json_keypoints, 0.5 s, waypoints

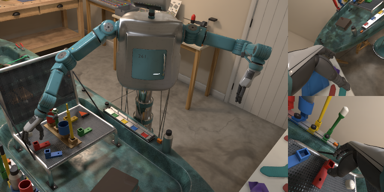R 501 -591 65, 4 4 -100, 57 -82 -1, 44, tips 15 17 125, 24 76 125, 6 76 125. L 431 460 355, -23 20 -95, -73 61 31, 96, tips 15 12 123, 21 -106 124, 4 -106 125. Base. Camera 1553 -128 1066, -83 7 -55, 4 100 6
{"right": {"points": [497.1, -595.7, 184.5, 483.2, -564.6, 65.0, 519.4, -617.4, 64.2], "thumb": [15.0, 16.9, 124.6], "index": [23.8, 76.2, 125.4], "middle": [6.1, 75.9, 125.4]}, "left": {"points": [459.0, 436.1, 469.0, 388.9, 495.5, 372.4, 473.4, 424.3, 337.1], "thumb": [15.2, 12.0, 123.1], "index": [21.2, -105.7, 124.2], "middle": [4.1, -106.2, 125.3]}, "base": [0.0, 0.0, 0.000]}

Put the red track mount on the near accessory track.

{"right": {"points": [497.9, -594.6, 159.8, 486.7, -567.7, 40.2, 517.5, -612.3, 39.6], "thumb": [15.0, 22.0, 124.5], "index": [23.8, 71.2, 125.5], "middle": [6.5, 68.4, 124.9]}, "left": {"points": [459.1, 436.2, 469.0, 389.0, 495.5, 372.4, 473.5, 424.4, 337.0]}}
